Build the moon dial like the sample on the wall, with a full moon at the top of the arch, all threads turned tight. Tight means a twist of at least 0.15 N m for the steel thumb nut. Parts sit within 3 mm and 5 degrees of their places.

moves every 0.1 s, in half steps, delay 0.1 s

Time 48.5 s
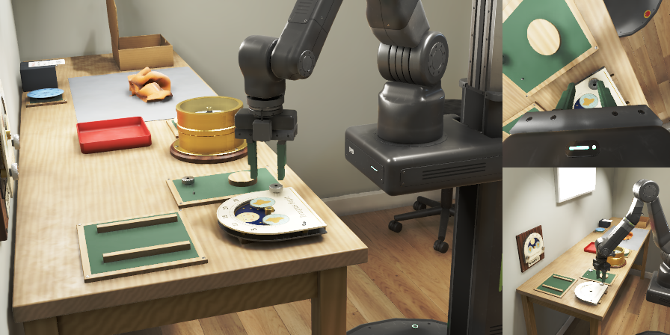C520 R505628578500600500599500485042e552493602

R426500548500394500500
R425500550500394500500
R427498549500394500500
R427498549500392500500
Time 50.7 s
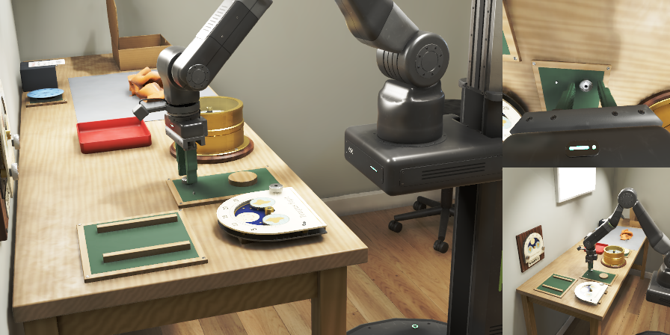C520 R466637603500600500459500591042e523506612

hold
R501500502500500500460
R501500502500500500460
R501498502500500500460
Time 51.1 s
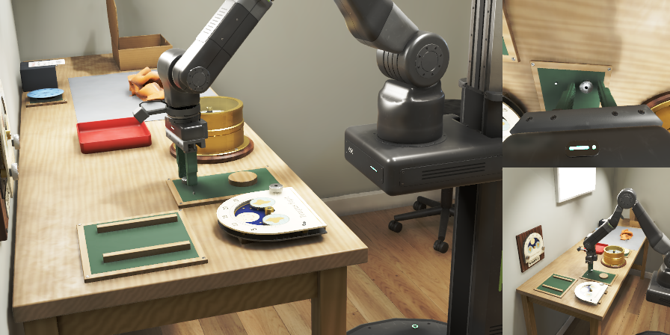C520 R466638603500600500459500591042e522506612

hold
R503498501500500500475
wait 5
R502488499
R504476499500494500500
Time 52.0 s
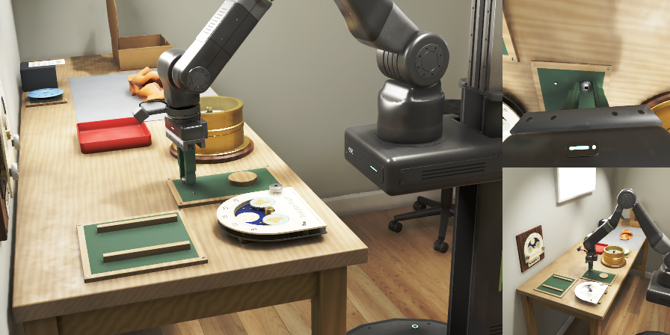C520 R466638603500600500459500591024e522506612

R511462489500468500500
R521456477500440500500
R539460455500416500500
R553470437500402500500
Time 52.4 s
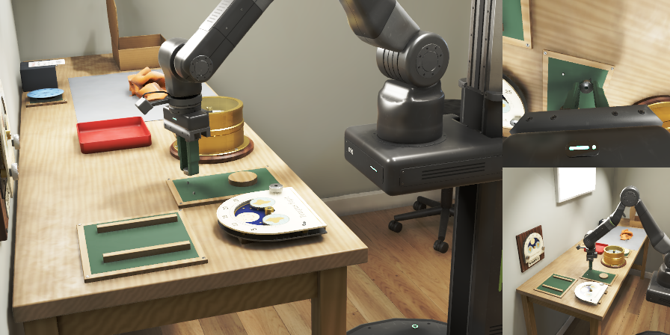C520 R467632601500600500445500583024e527502612

R562482427500396500500
R564492426500394500500
R566496426500394500500
R565498424499396498500
